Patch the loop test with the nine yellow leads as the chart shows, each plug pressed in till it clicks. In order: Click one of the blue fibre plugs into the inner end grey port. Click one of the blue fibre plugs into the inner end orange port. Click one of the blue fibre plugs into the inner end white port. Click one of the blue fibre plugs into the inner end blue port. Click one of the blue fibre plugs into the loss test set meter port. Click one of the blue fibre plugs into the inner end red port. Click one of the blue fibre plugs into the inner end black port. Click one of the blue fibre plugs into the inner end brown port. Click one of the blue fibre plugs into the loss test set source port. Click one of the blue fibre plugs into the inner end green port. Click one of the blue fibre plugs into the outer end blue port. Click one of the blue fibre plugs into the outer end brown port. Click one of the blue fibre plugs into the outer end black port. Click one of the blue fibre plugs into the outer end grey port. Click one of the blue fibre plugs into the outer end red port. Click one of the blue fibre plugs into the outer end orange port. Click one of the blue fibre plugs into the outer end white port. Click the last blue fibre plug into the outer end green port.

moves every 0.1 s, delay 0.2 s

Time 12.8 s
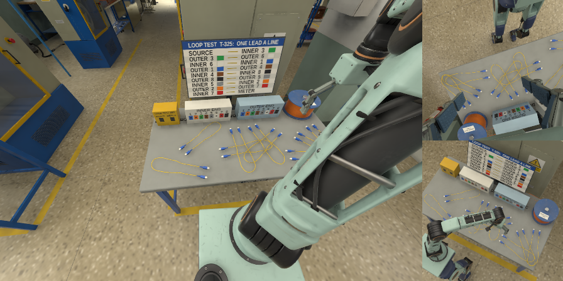C552 R602583351500600500400500494138e549500283

B515523508
B512519506
B509514505
B506509503
hold
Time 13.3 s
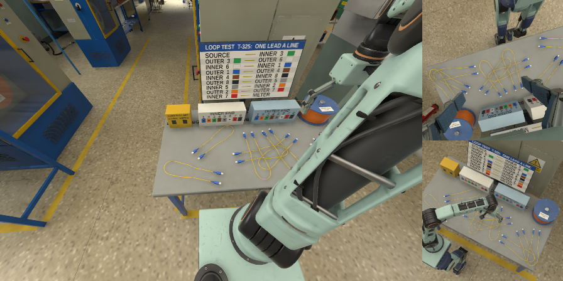C552 R602583351500600500400500494138e549500283

hold
hold
hold
hold
R489513500500493500460
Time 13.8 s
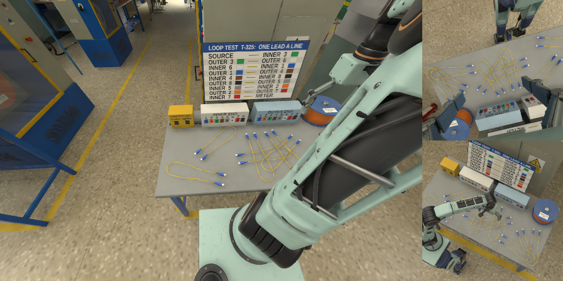C551 R602583351500600500400500494138e549500283

R478527500500485500460
R468537501500478500460
R463543501500472500460
R460546501500468500460
R460547500500466500460
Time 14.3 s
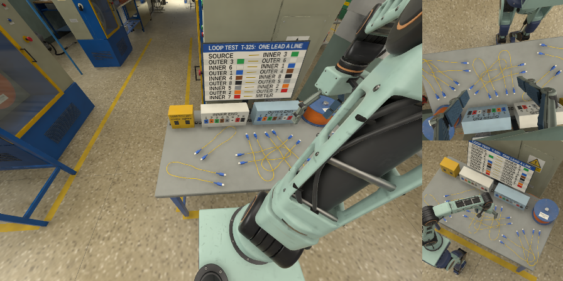C551 R594593351500600500403500474116e547499282

R459548500501463500460
R460547501501463500460
R461546501500464500469
R460548500500463501500
R460547501501465501500
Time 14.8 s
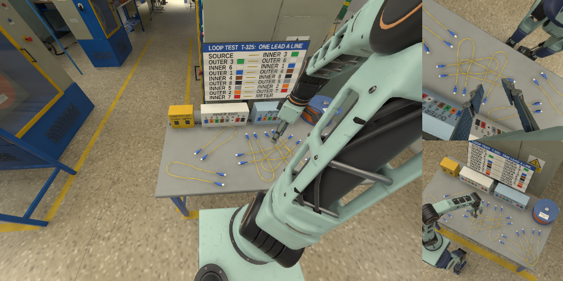C551 R572619352501600500439500421044e545500285

R462544501501469500500
R466539500500474500500
R471534500500479501500
R477526500501485501500
R484518500501490500500
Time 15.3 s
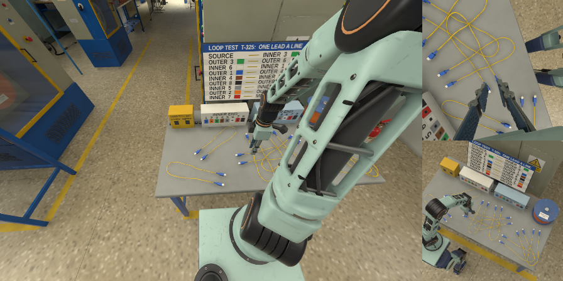C551 R552643352501600499496499400027e548504299

R491510500501495500500
hold
hold
hold
hold
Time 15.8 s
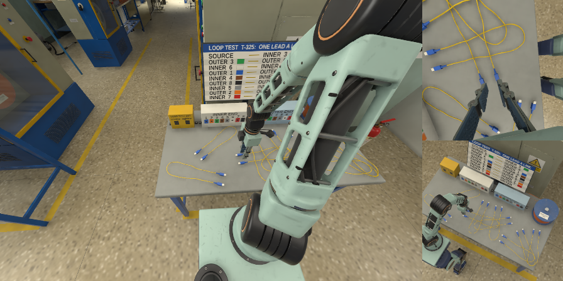C551 R544652352500600500513500401027e548508306

R504512495500498500500
R507524491500496500500
R506529491499496500500
R503526495
R501521497500499500500
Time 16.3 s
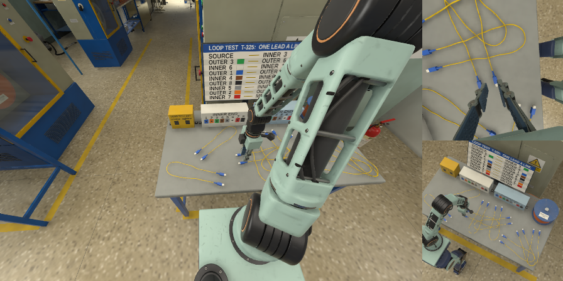C551 R546657350500600500516500401027e550510309

R501513498500499500473
R501507499
hold
hold
hold
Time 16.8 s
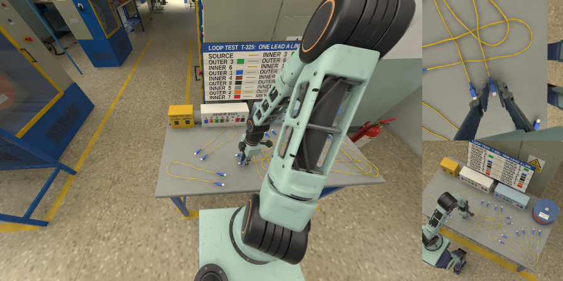C551 R547667348500600499519499402017e551515317

hold
hold
hold
R499485501
R498469504500504500500
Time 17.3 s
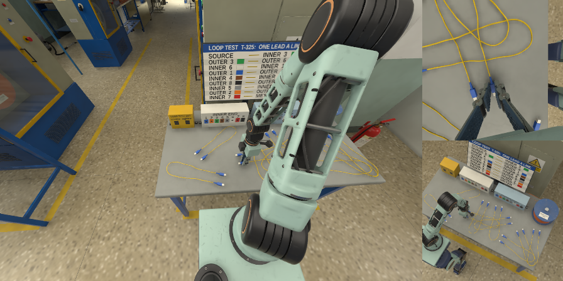C551 R547667348500600499519500402012e551515317

R495460516500518500500
R490462530500534501500
R485476543499544501500
R483491549499547501500
R482499552500549501500
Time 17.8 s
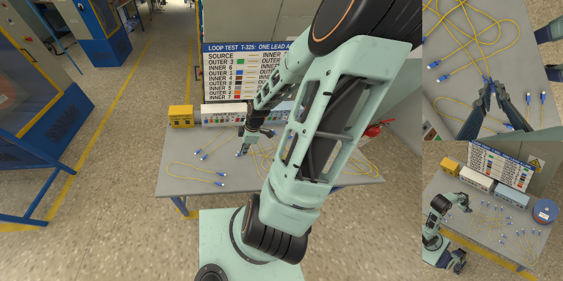C551 R544650358500600500484500401012e547509308

R483500550501548501500
R483500550502548500500
R482500552501548500500
R482501552501544500500
R484503550502537500500
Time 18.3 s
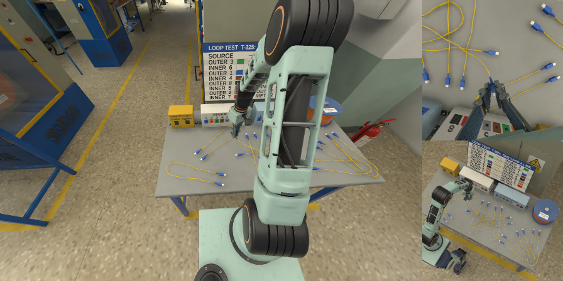C551 R534649385499600501412499452012e537517321

R488510539502522500500
R493515527
R498513518
R499508512
R500503506
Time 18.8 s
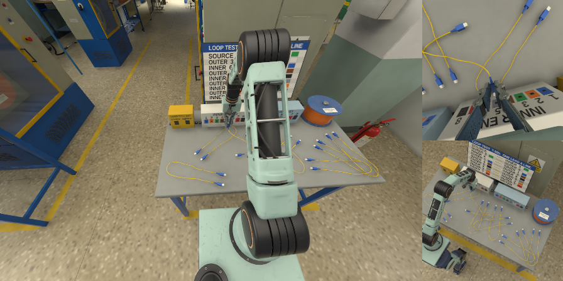C552 R528654406500600502400500494012e527530334

R500501502
hold
hold
hold
R501500501
